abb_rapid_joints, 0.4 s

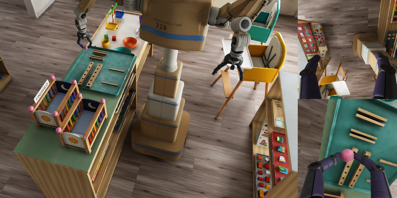R joints 91 113 -146 74 -35 13 -50, -21 -685 157, 0 0 -100, -32 95 0, 25, tips 0 -20 145, 0 21 146. L joints -19 147 15 119 -47 37 -118, 324 373 482, 0 0 -100, 0 -100 0, 126, tips 0 75 146, 0 -74 147. Torso joints 725. Base. Camera 1416 209 1439, -63 -16 -76, -28 96 4
T_ROB_R: MoveAbsJ [90.6,112.8,-146.2,74.0,-35.2,12.8,-50.5], vmax, fine, tool0;
T_ROB_R: g_MoveTo 24.6;
T_ROB_R: Set_thumb [0.0,-20.3,145.2];
T_ROB_R: Set_index [0.0,20.9,146.0];
T_ROB_L: MoveAbsJ [-18.7,146.7,14.9,119.3,-47.2,37.2,-118.0], vmax, fine, tool0;
T_ROB_L: g_MoveTo 126.1;
T_ROB_L: Set_thumb [0.0,74.5,146.0];
T_ROB_L: Set_index [0.0,-74.1,146.5];
Set_torso [724.5];
Set_base [0.0,0.0,0.0];

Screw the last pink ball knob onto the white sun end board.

T_ROB_R: MoveAbsJ [90.4,112.9,-145.9,74.3,-35.3,12.6,-50.4], vmax, fine, tool0;
T_ROB_R: g_MoveTo 10.1;
T_ROB_R: Set_thumb [0.0,-4.6,139.4];
T_ROB_R: Set_index [0.0,-3.0,136.1];
T_ROB_L: MoveAbsJ [-18.8,146.7,14.8,119.0,-47.2,37.2,-118.2], vmax, fine, tool0;
Set_base [13.8,3.1,0.0];
